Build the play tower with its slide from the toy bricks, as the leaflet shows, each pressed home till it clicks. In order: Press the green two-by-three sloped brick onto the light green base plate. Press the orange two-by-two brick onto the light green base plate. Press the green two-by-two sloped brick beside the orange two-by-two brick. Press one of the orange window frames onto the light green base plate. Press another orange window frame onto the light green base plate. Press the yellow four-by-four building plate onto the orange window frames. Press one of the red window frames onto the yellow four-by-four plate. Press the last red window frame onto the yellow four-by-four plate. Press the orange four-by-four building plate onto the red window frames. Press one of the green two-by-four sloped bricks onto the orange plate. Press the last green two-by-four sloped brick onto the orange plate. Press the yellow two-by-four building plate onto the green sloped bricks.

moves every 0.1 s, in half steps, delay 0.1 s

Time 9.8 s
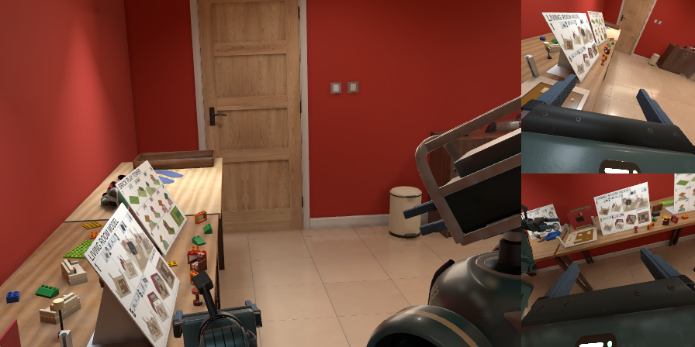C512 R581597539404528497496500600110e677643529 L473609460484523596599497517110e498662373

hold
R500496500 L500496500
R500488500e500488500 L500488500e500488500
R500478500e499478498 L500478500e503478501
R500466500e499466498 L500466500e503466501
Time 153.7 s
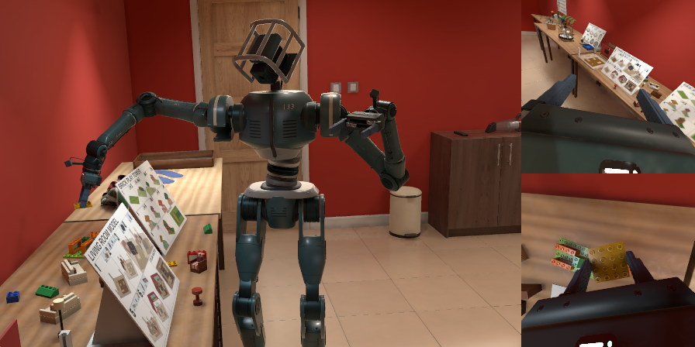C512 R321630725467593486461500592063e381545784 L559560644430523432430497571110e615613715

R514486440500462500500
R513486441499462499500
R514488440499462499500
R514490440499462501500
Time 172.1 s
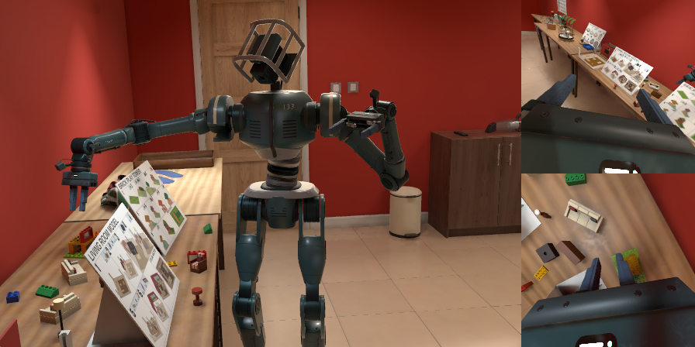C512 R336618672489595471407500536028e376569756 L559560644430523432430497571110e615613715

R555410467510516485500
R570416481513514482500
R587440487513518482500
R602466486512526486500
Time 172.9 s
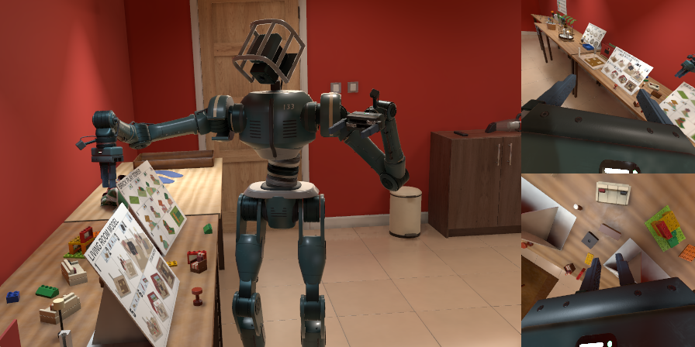C512 R373601662500599487428509569028e379571739 L559560644430523432430497571110e615613715

R604540479509538497500
R601542479507536499500
R601546481507536499500
R598548484507534502500
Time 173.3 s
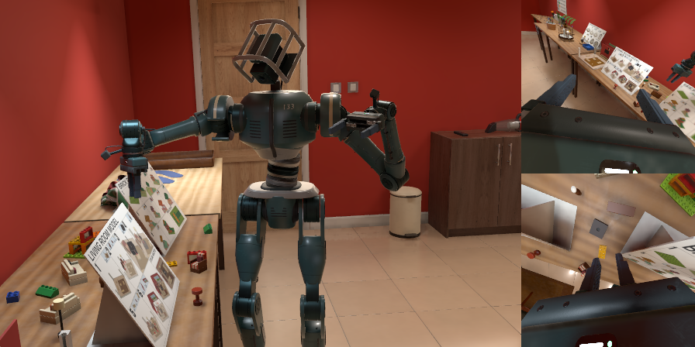C512 R392608658499600493446506584028e382576733 L559560644430523432430497571110e615613715

R598552484506534503500
R596554488504532504500
R594556494501530507500e529530464
R589560498500528511500e526518467
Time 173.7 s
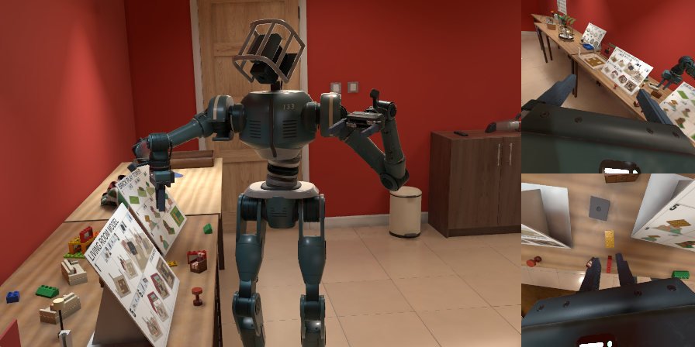C512 R412620655495600497467501594028e388583725 L559560644430523432430497571110e615613715

R583566504497526517500e528520468
R579568510495522521500
R573572516495520524500
R563568517495516524500e540526467
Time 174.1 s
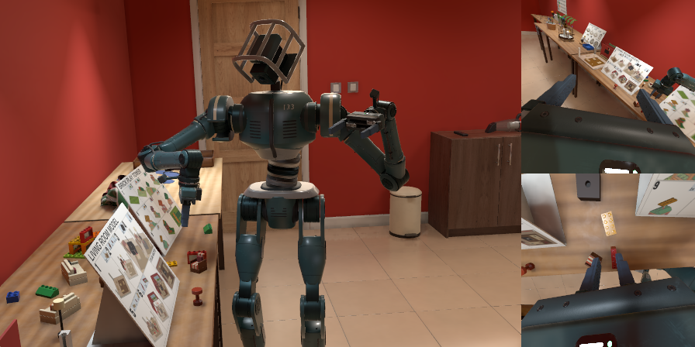C512 R431636657479598497486500599028e397591716 L559560644430523432430497571110e616613714

R552564517497512523500e535516470
R536554512497510517500
R518542508498506510500
R504532504
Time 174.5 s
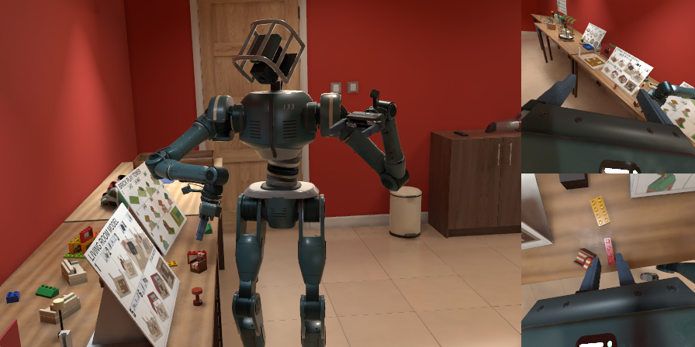C512 R439647659466594497493500600028e403594711 L559560644430523432430497571110e616613714

R499518501501500501500
R499506501
R500500500500500500500
hold
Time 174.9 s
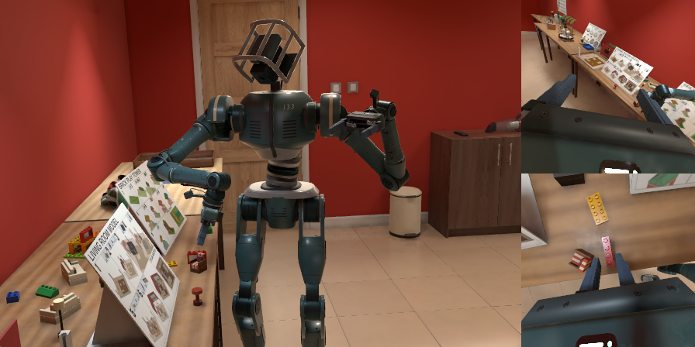C512 R439650660466594498493500600028e404595711 L559560644430523432430497571110e616613714

hold
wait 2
R497514500500504500500
R493528498500506500500
R490540498
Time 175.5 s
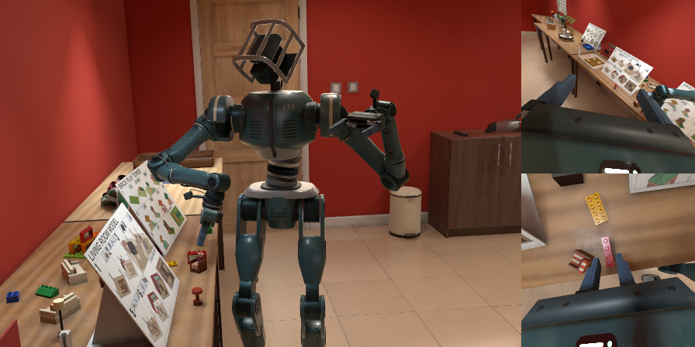C512 R438652660466594498495500600028e404596712 L559560644430523432430497571110e616613714

R487544498500504500500
R486546500
R486540500
R490530501
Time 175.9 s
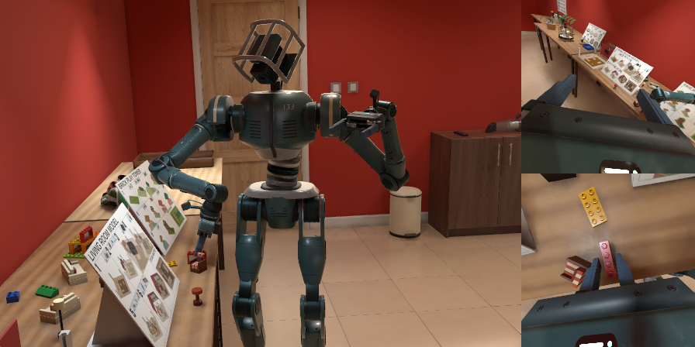C512 R435661659466594499498500600028e404599714 L559560644430523432430497571110e616613714

R494520500
R496510498
hold
hold
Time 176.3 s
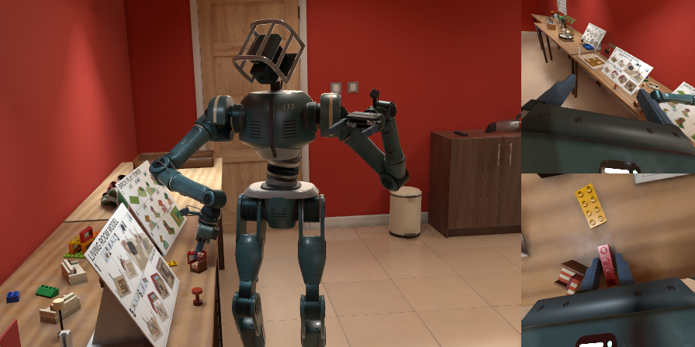C512 R434664659466594499497500600028e405600714 L559560644430523432430497571110e616613714

hold
R500500500500500500472
hold
hold
hold
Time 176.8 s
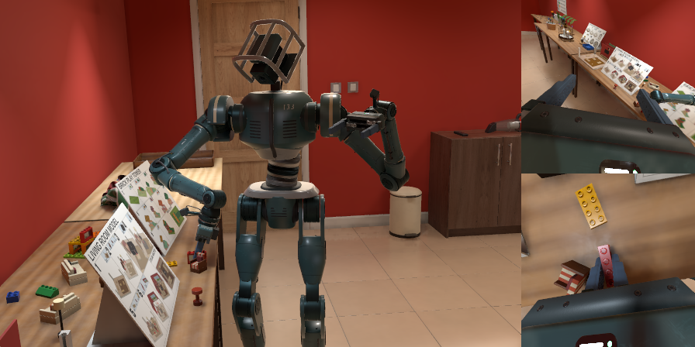C512 R434664659466594499498500600015e405600714 L559560644430523432430497571110e616613714

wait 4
R497484500
R493466501500498500500
R476446501500496500500
R456436503501494499500
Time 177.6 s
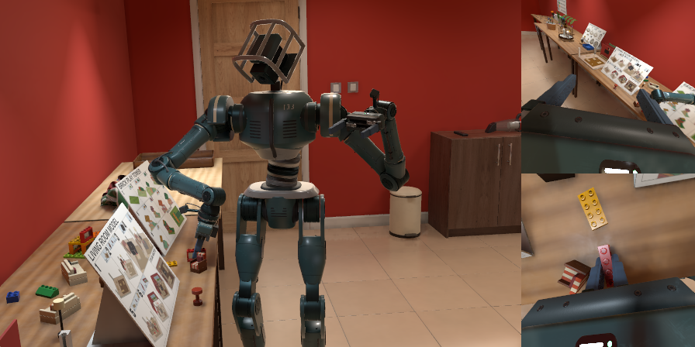C512 R433660659466594499496500600015e402597715 L559560644430523432430497571110e616613714

R436428503501492499500
R424424504500488500500
R418422506500486500500
R416422505501486499500
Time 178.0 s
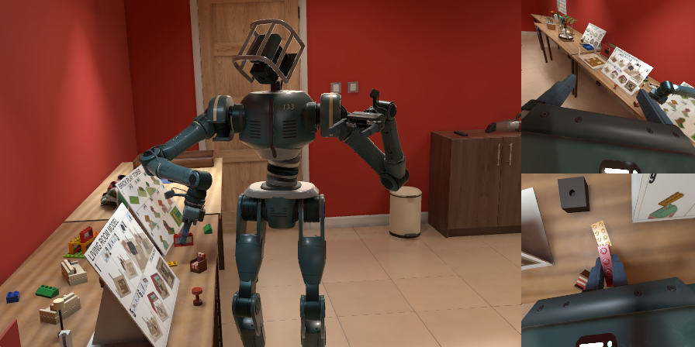C512 R419644660466594496489500599015e391588722 L559560644430523432430497571110e615613714

R415424503501486499500
R412428503501484499500
R409430503501480499500
R408432502501478499500
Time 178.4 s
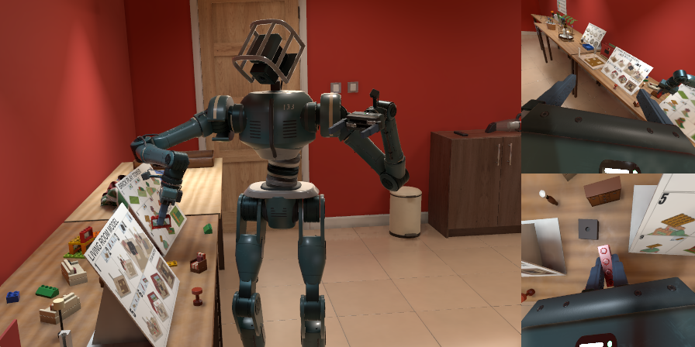C512 R402628661468595493478500598015e383578731 L559560644430523432430497571110e615613715

R408438502501476499500
R405442502500474497500
R402444502502470496500
R401450503503468497500
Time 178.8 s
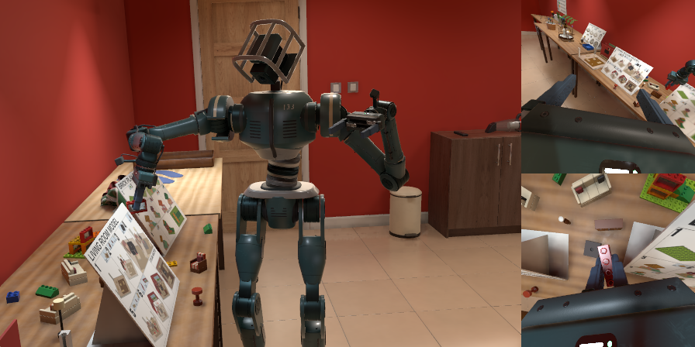C512 R385617662471595489463500593015e379572738 L559560644430523432430497571110e615613715

R397460507501464499500
R394474513500462500500
R393490519499462499500
R396508524497460500500
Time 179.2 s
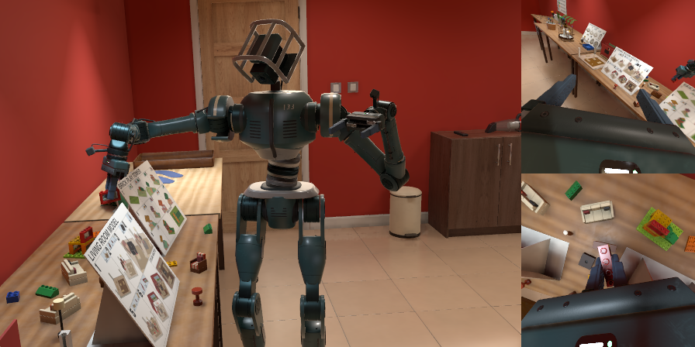C512 R363608663477596483441500581015e377567746 L559560644430523432430497571110e615613714

R400528531497458500500
R407542536494460500500
R414554540494460500500
R421560545494460500500
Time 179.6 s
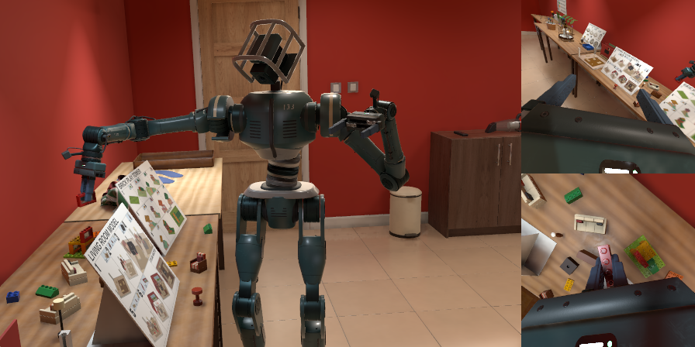C512 R343612669483595475421502561015e376566753 L559560644430523432430497571110e615613714

R428568552496462501500
R439572558496464501500
R456574564497468503500
R469574566498472504500
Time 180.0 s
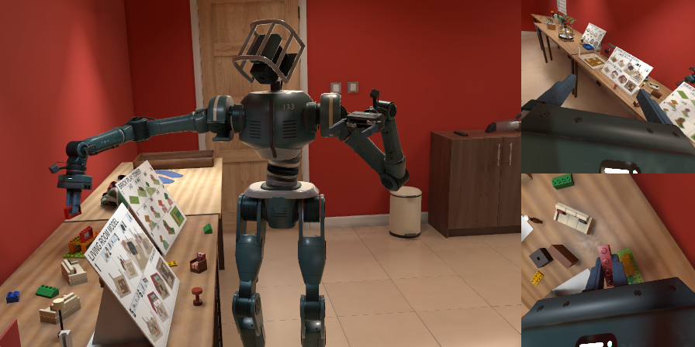C512 R326628681491594468406503535015e376567759 L559560644430523432430497571110e616613714

R483570555500480506500
R489562541500486503500
R497548523
R500534508500496500500
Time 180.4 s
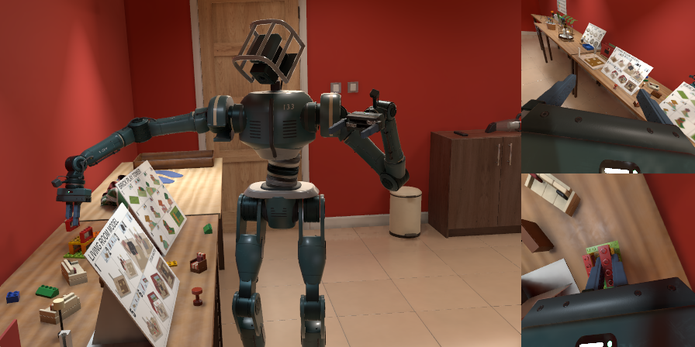C512 R322640691492594466403500523015e376568761 L559560644430523432430497571110e616613714

R501518501
R500506500
hold
hold
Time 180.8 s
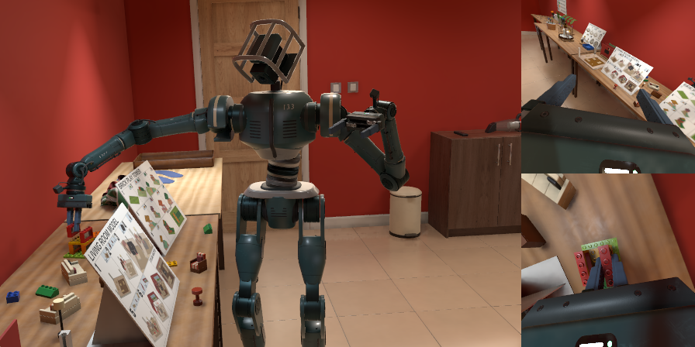C512 R322644692492594466402500521015e376569761 L559560644430523432430497571110e616613714

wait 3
R500504500
R499508501497502500500
R499512501
R499510501
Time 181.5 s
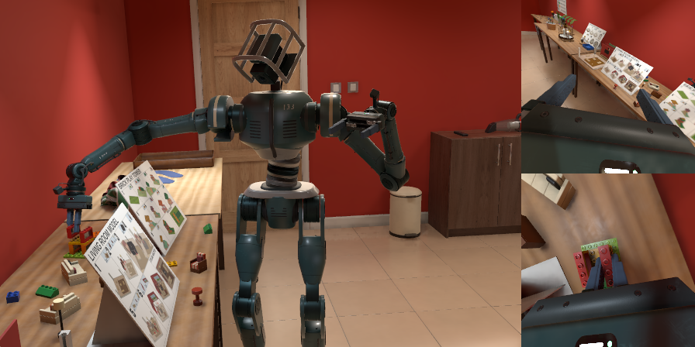C512 R322646692492593465402500522015e376570761 L559560644430523432430497571110e616613714

R500510500
R500508500
hold
hold
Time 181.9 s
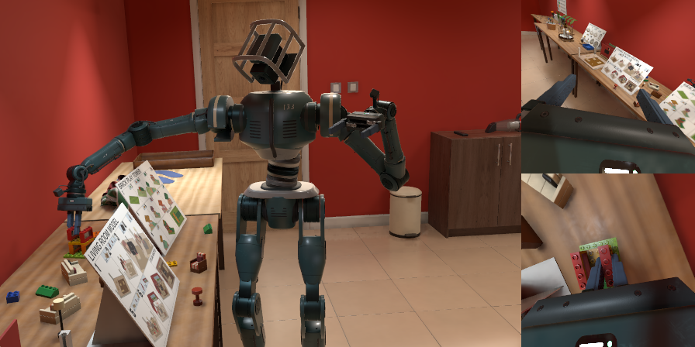C512 R322647692492593465402500522015e376571760 L559560644430523432430497571110e616613714

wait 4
R501502501
R501506501
R500508500
R501512499
R501514499
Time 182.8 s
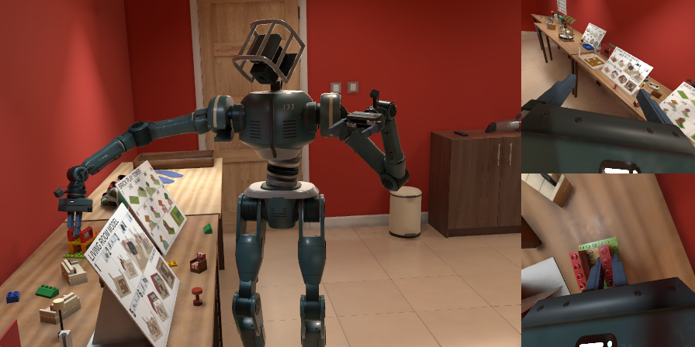C512 R322648692492593465402500522015e376571760 L559560644430523432430497571110e616613714

R501520499503500500500e500504486
R501526499504500499500
R503524500503500500500
R501522501499500501500
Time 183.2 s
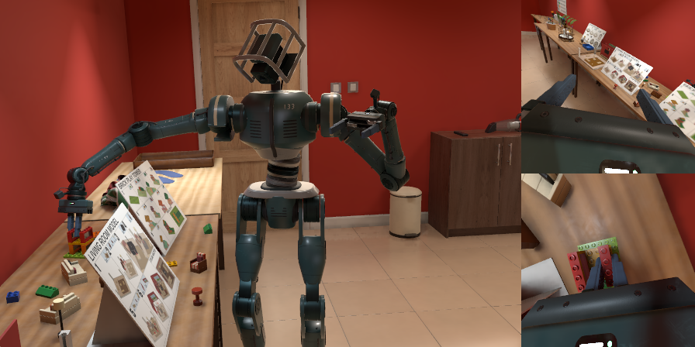C512 R322650692492593465403500522015e376571759 L559560644430522432430497571110e615613715

R501522501499500499500
R501522501499500496500
R501512501
R501504501501500499500
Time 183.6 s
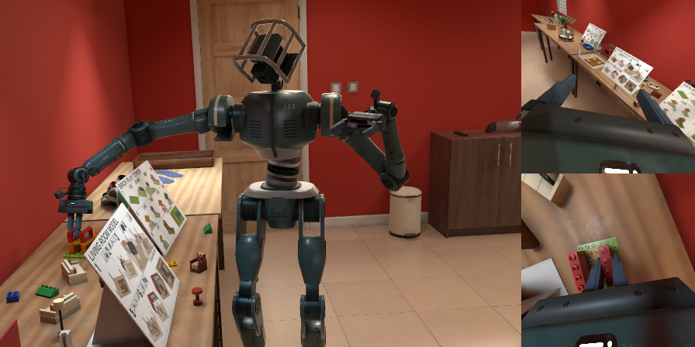C512 R322649692492593465403500522015e376571759 L560560644430522432430497571110e615613715

R501502501
R501500501
hold
hold
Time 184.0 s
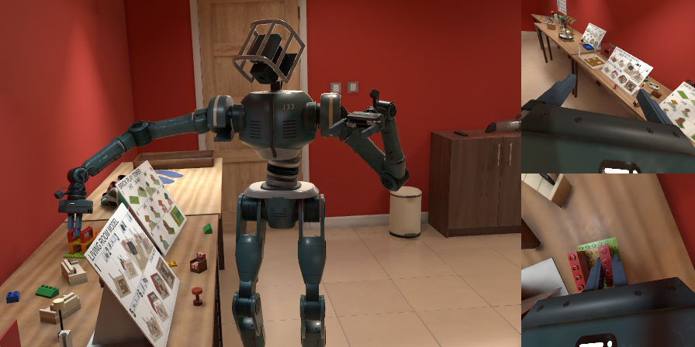C512 R322649692492593465403500522015e376571760 L559560644430523432430497571110e615613714

R500502500500500500513
hold
hold
hold
hold
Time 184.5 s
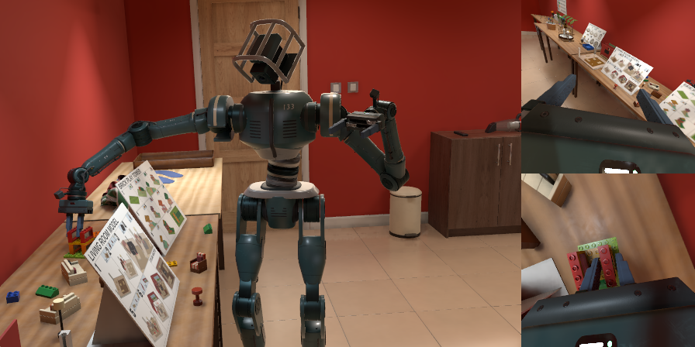C512 R322650692492593465403500522028e376571759 L559560644430523432430497571110e615613715

hold
R500484500500500500540
R500468500500502500540
R498446504500506500540
R501436510500510500540
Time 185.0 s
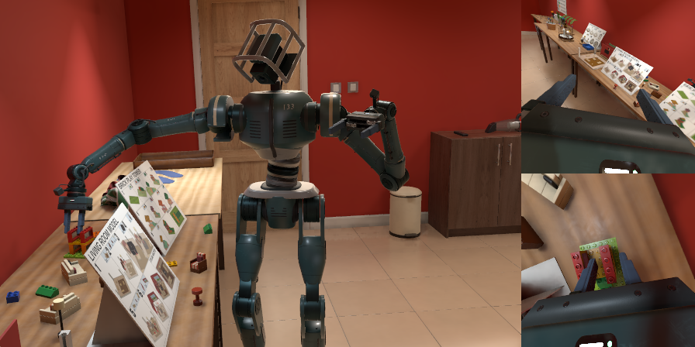C512 R322644693491593465403500524049e376567762 L559560644430523432430497571110e615613715

R505440528500520500540
R512458547500530500532
R514484561501536499500
R517506567501538499500
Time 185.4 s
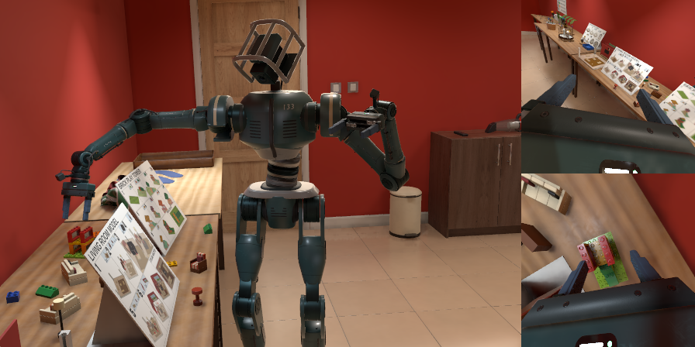C512 R324635699486593467408500539080e376560770 L559560644430523432430497571110e615613715

R518520568500538500500
R518522568500536500500
R517522567500536500500
R515522568501538499500
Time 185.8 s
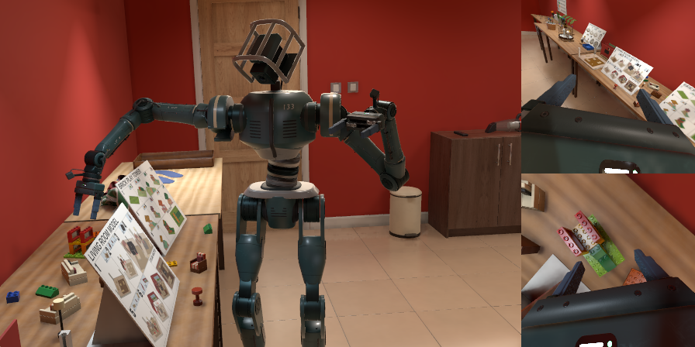C512 R327638713478593471421500562090e378550778 L559560644430523432430497571110e615613715

R517524570501538499500
R518522568500536500500e511472517
R518522568500536500500
R517524567500538500500
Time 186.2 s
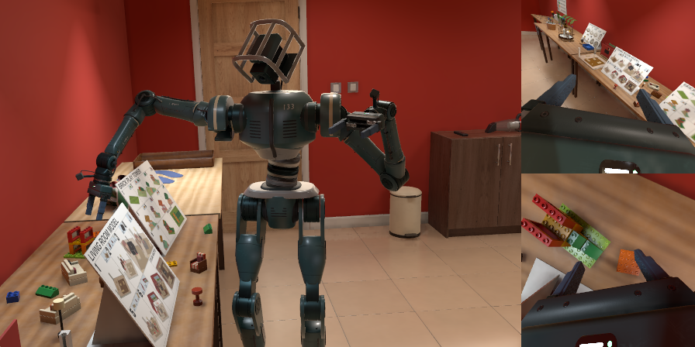C512 R331643729470593479443500582090e381542783 L559560644430523432430497571110e615613715

R513532563501536499500
R507538554501532499500
R499544537500526500500
R494546520501520501500
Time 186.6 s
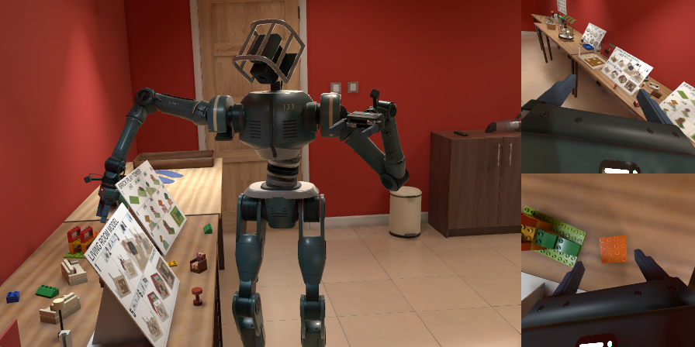C512 R332651740467593486463501593090e380541782 L559560644430523432430497571110e615613715

R491542508501512501500
R492530500500506500500
R493516498
hold
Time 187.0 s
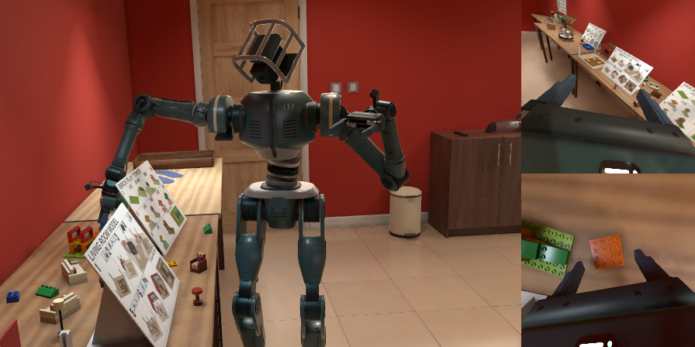C512 R331657741466593488469501595090e379546780 L559560644430523432430497571110e615613715

hold
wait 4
R494508497500502500500
R489518494501506499500
R486528491
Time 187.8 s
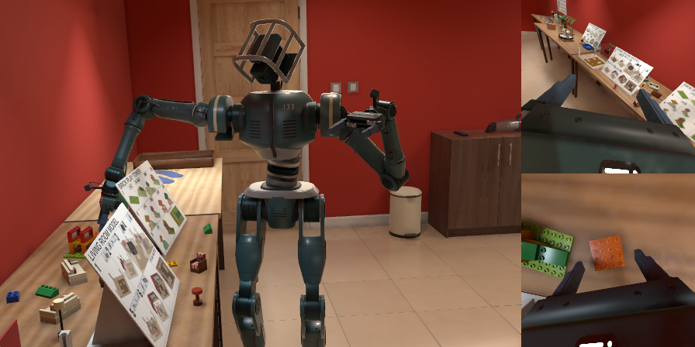C512 R330659740466593489470501595090e378549778 L559560644430523432430497571110e615613715

R486528494
R489522497501502501500
R494516500
hold
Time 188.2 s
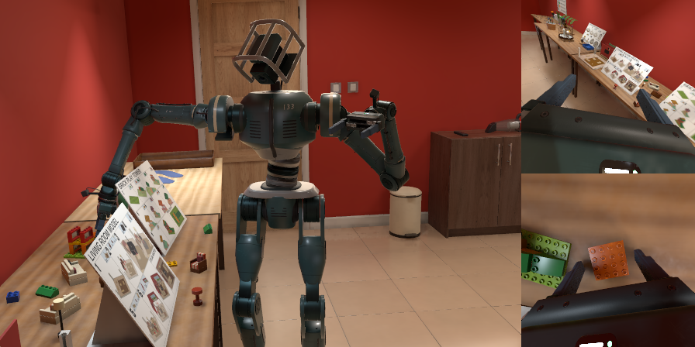C512 R327663739466594490472500596090e377553776 L559560644430523432430497571110e615613715

R499502501
hold
hold
R500500500500500500460
R500500500500500500460
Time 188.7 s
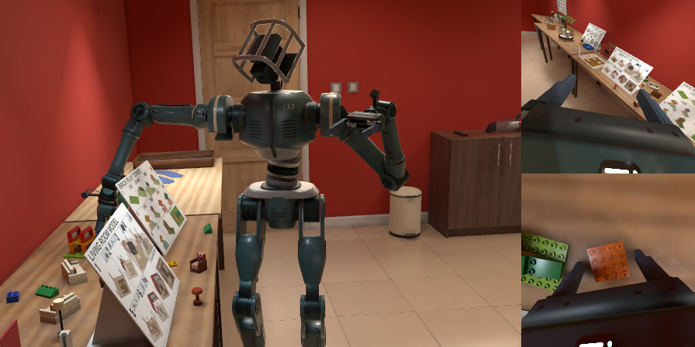C512 R327664739466593491472500596090e377554776 L559560644430523432430497571110e615613715

R500500500500500500460
R500500500500500500460
R500500500500500500460
R500500500500500500490
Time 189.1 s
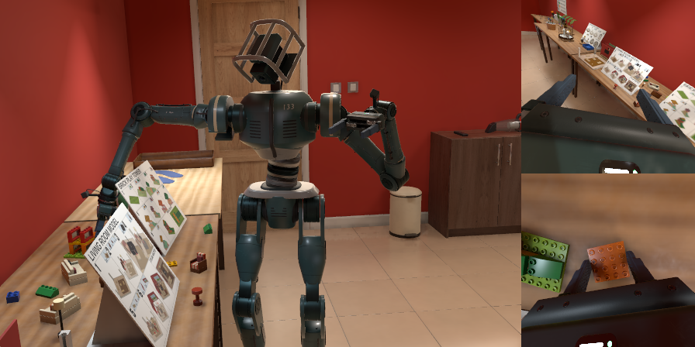C512 R327664739466593491472500596063e377554776 L559560644430523432430497571110e615613715

R500500500500500500490
R500500500500500500490
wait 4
R499484499500498500500
R500464497500494500500
R499444487499486499500
R501434472499476499500
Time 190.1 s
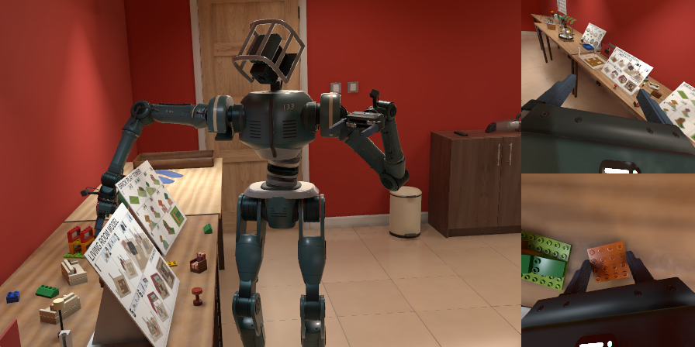C512 R327660739466593490469499595063e378549778 L559560644430523432430497571110e615613715

R500434456499468499500
R503444445500462500500
R502454438499460501500
R500460436497460500500
